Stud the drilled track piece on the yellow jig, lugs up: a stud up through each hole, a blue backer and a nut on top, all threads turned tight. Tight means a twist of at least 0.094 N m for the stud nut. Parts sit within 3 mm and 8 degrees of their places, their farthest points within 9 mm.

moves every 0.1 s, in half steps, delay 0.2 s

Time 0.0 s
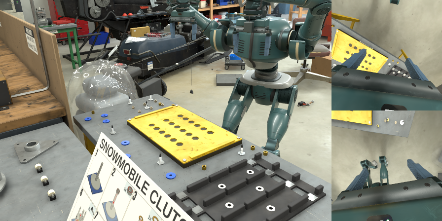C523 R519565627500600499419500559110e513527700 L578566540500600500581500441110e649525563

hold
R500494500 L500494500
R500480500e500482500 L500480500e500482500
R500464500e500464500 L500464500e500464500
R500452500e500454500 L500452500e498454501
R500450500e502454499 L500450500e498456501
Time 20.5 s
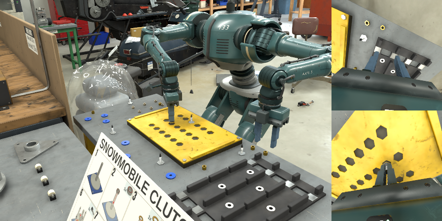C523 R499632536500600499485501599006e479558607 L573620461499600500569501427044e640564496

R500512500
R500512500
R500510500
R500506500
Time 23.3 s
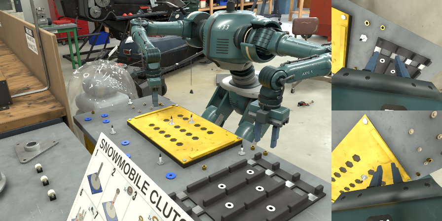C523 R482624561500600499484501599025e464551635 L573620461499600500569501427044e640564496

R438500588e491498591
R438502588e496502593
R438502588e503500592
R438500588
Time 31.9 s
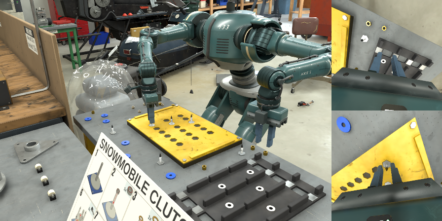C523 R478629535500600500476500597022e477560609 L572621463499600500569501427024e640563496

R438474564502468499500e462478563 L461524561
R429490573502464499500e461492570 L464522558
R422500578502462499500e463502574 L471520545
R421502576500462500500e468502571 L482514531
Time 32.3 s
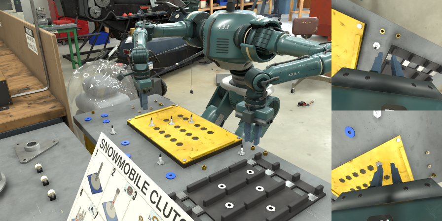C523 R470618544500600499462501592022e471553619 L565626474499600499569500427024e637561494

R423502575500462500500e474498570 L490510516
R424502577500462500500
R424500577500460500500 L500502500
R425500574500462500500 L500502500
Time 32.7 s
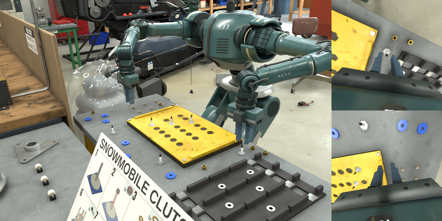C523 R455619558500600499441501581022e464553634 L560629481499600499569500427024e634560492

R430500570502464499500
R439502561503470501500e494500538 L500502500
R460500542501480502500
R479500521500488500500
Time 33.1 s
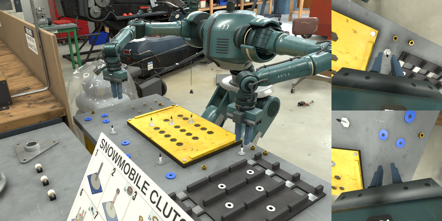C523 R439619574500600499421501561022e460555647 L560630482499600500569500427024e634560492

R491500509
R496500502
L500500500
hold
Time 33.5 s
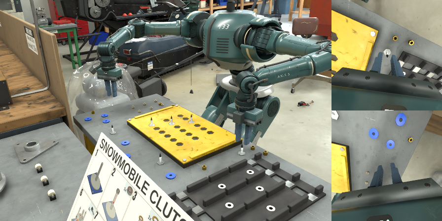C523 R432619582501600500413501550022e460555651 L560630481499600500569500427024e634560492

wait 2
L498502496
L499504494499500498500
L499514494
L497524495
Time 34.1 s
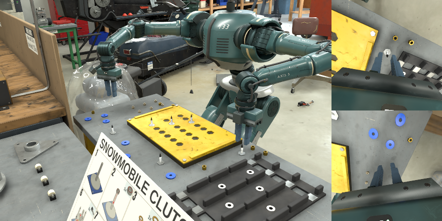C523 R432619582500600500413501550022e460555651 L560630481499600500569500427024e633560492

L498534496
L499538498
L500528500e494506496
L500516500e499506498
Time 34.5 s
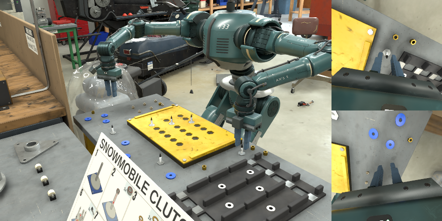C523 R432619582500600500413501550022e460554651 L560634480500600499569500427024e631559491

Le502504499
L500502500
hold
L500500500500500500476
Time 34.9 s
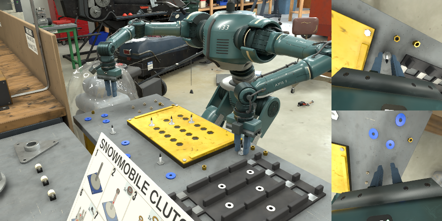C523 R432619582500600500413501550022e460555651 L560639480500600499569500427024e630560491

hold
hold
hold
hold
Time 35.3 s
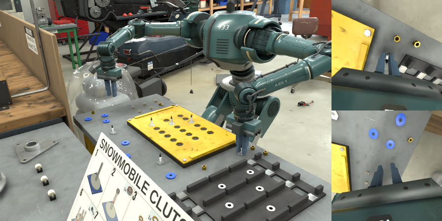C523 R432619582500600500413501550022e460555651 L560639480500600499569500427007e630560491

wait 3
L497488504500502500500
L491474513500504500500
L475458535500510500500
L457450559500516500500
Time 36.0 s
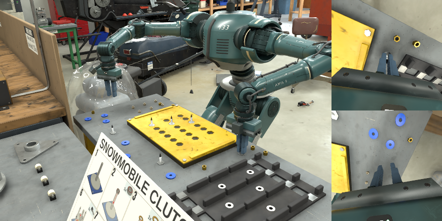C523 R432619582500600500413501550022e460555651 L559638480500600499568500427006e630560491

L444464576500520500500
L438486588502522499500
L437498591502524499500
L440500587501522502500
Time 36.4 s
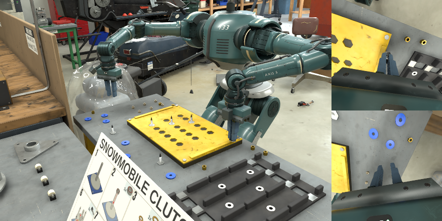C523 R432619582500600500413501550022e460555651 L551630491500600499560499420006e625557489

L449500569501518502500
L464502549500514500500
L482504527
L494508510
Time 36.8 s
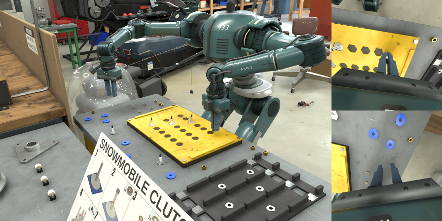C523 R432619582500600500413500550022e460555651 L540629507500600499549499413006e607553485

L498508501
hold
L500502500
L500502500
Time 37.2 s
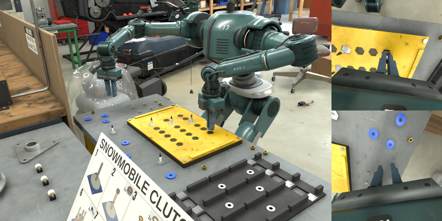C523 R432619582500600500413500550022e460555651 L536631512500600499545499410006e602553484

hold
hold
hold
L500500500503498501500
L500500500503496501500
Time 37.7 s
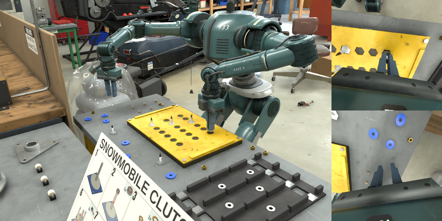C523 R432619582500600500413501550022e460555651 L536631512500600499545499410006e602553484

L498504501500494500500
L498508501500494500500
L500510500
L500512500
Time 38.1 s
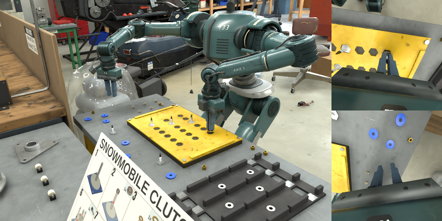C523 R432619582500600500413501550022e460555651 L536632512499600500547500412006e602553484

L500512500
L500510500
L500506500
L500504500
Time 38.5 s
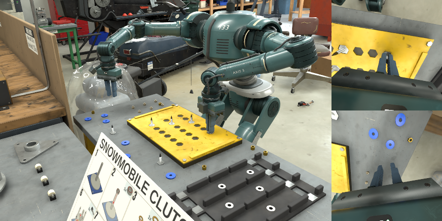C523 R432619582500600500413501550022e460555651 L536634512499600500548500412006e602554484

hold
hold
L500502500500500500516
hold
hold
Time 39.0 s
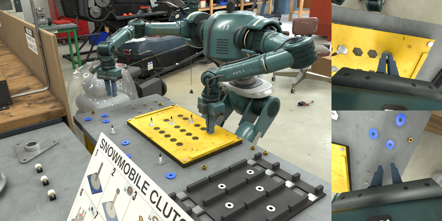C523 R432619582500600500413501550022e460555651 L536635512499600500548500412006e601554484

hold
hold
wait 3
L500488500499500498500
L499474498
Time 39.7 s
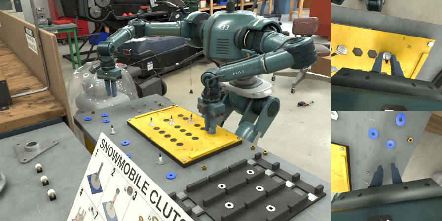C523 R432619582500600500413501550022e460555651 L536635512499600500548500412022e601554484

L496454497
L491444491
L470458475498500501500
L449480456498500501503e465484501
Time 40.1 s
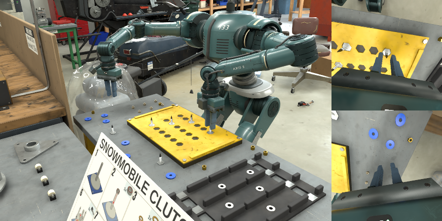C523 R432619582500600500413501550022e460555651 L536628512500600500548500412022e602553484

L430496438e445486502
L420500428
L415500426
L415500426500500500500
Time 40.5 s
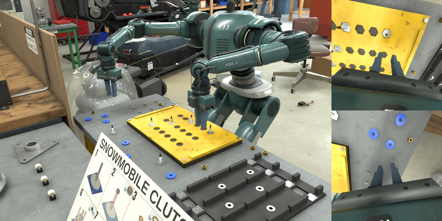C523 R432619582500600500413500550022e460555651 L524624502500600499548499412025e596550485

L415500426
L414500424e416506519
L414500424
L418502427
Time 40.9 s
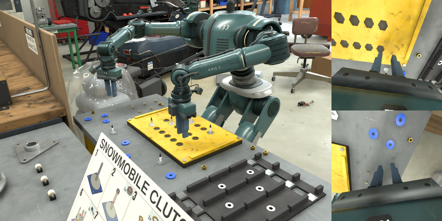C523 R432619582500600500413500550022e460555651 L506623486500600500548500412025e581551486

L433504439
L452508457
L474520475
L491530491
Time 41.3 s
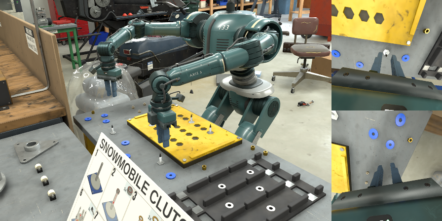C523 R432619582500600500413500550022e460555651 L491624472500600500548500412025e563555492

L498524496
L499512498
hold
hold
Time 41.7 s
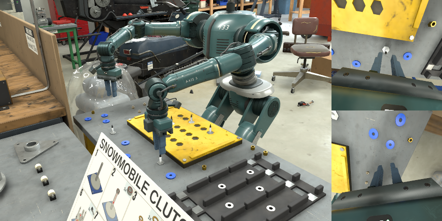C523 R432619582500600500413500550022e460555651 L489628470500600500548500412025e558559495

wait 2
L501502502
L500504504
L500516504
L502528504
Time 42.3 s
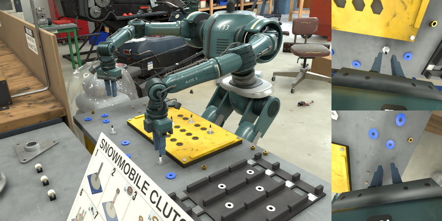C523 R432619582500600500413501550022e460555651 L488629470500600499548500412025e558559495

L501540502
L500542500e494516505
L500532500
L500516500
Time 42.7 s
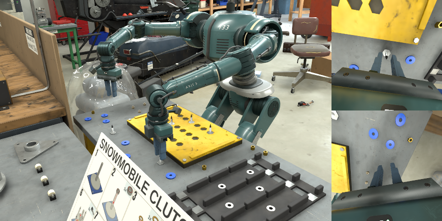C523 R432619582500600500413501550022e460555651 L488635471500600499548500412025e558562495

L498506501
hold
hold
L501500502500500500475
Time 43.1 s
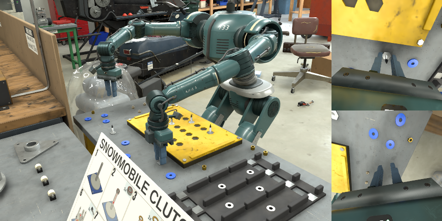C523 R432619582500600500413501550022e460555651 L488639471500600499548500412025e557564496

hold
hold
hold
hold
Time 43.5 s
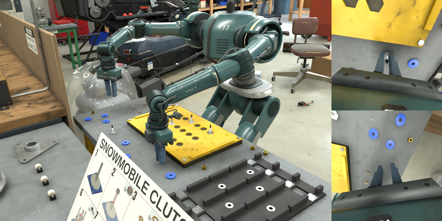C523 R432619582500600500413501550022e460555651 L488639471500600499548500412009e557564496

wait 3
L504488503
L509476514
L523462533
L539460557
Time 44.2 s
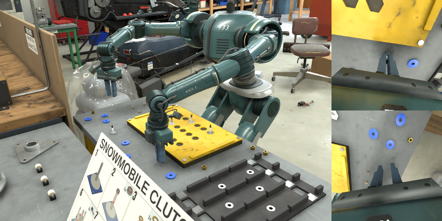C523 R432619582500600500413501550022e460555651 L488638471500600499548500412006e557563496

L552472575502502499500e562460472
L560488586e560468477
L563498592502502499500e556476482
L560500591
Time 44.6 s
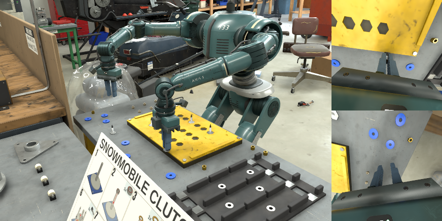C523 R432619582501600500413501550022e460555651 L496631482499600499548499412006e568556490

L559500589502502499500
L556500584
L546502567
L531502545
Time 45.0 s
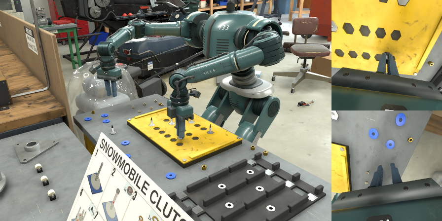C523 R432619582501600500413501550022e460555651 L508630501499600499546499411006e578552487

L516504523e504492500
L504504509e498494501
L499504503500502500500
L500504500
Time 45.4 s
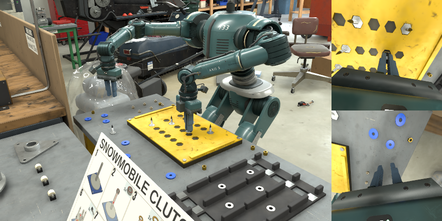C523 R432619582500600500413501550022e460555651 L516631511500600499546500411006e582551486

L500504500
hold
hold
hold
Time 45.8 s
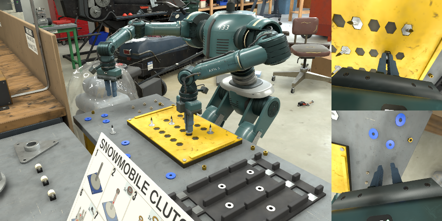C523 R432619582500600500413501550022e460555651 L515632511500600499545500411006e581551486

L499500498
hold
L501502497
L501504497
L499508498
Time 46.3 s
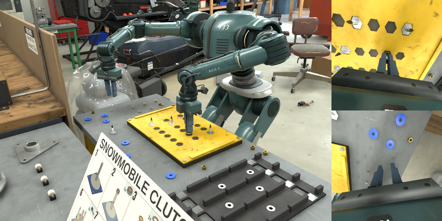C523 R432619582500600500413501550022e460555651 L515632511500600499545500411006e581551486

L500510500
L500510500
L500508500
L500506500
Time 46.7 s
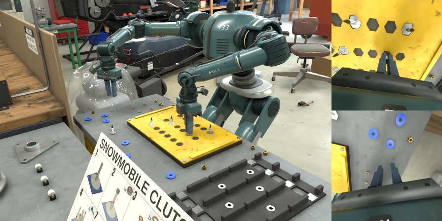C523 R432619582500600500413501550022e460555651 L515633511500600499545500411006e581552486

hold
hold
L500502500500500500516
hold
hold
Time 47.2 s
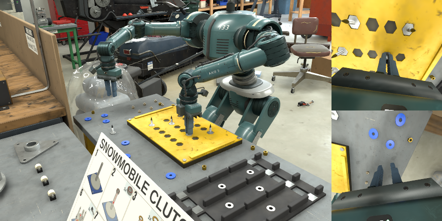C523 R432619582500600500413501550022e460555651 L515634511500600499545500411006e581552486

hold
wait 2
L500490500
L500478500
L500456500
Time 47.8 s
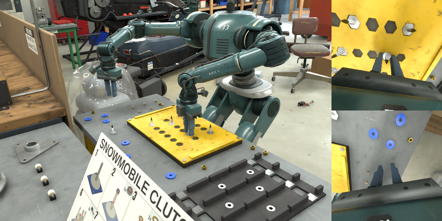C523 R432619582500600500413501550022e460555651 L515635511500600499545500411022e581552486

L500442500
L500448500
L500468500
L500486500
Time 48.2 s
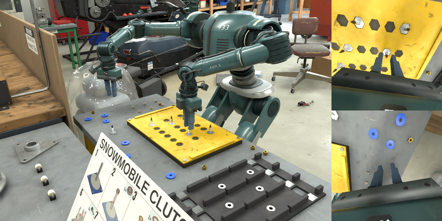C523 R432619582500600500413501550022e460555651 L515626511499600499546500411022e583549486

hold
hold
hold
B504502500
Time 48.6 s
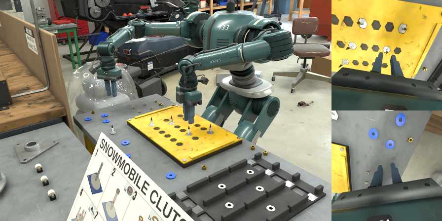C523 R432619582500600500413501550022e460555651 L516622511500600499545500411022e584548486

B515507500
B529513500
B539518500
B539518501
B529513501
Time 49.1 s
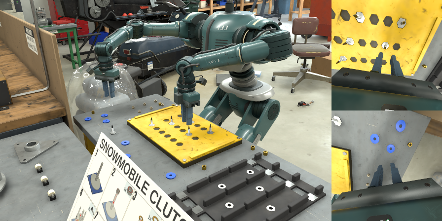C523 R428618577500600499413500550022e457555646 L512622506499600499546500411022e580548481

B514506500
hold
hold
hold
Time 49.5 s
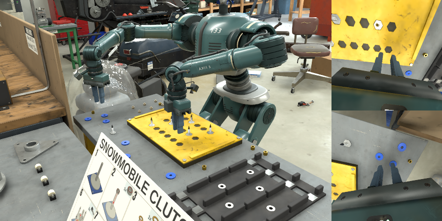C523 R421619565501600500413501550022e449555634 L505623494500600500546500411022e573548469

hold
hold
hold
R502502495500500500503 L505488493500498500500
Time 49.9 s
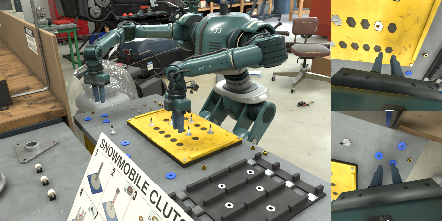C523 R421619566500600500413501550022e449555635 L505622494500600499546500411022e573548470

R506504486 L511478481500496500500
R517510467498500501500 L525480456500492500500
R526516447 L540488432500488500500
R535518430 L553496412500484500500
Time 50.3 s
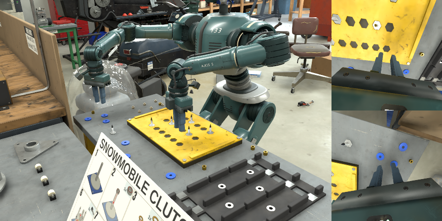C523 R422619564500600500413501550025e449555634 L506619492499600499547500412022e575547469

R540518418 L556498406500484500500e574512497
R543520415 L560500404500484500500e570510502
R541520415 L559500402500482500500e564510504
R540520423 L559500402499482498500
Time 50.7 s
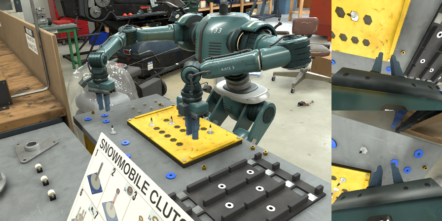C523 R429623548500600499413501550025e451558622 L517618473499600500557500418022e590550468

R534518432 L557500403499482498500
R522514454 L557500403500482500500
R512508474 L559500402498482501500
R504504489 L559500402497482499500
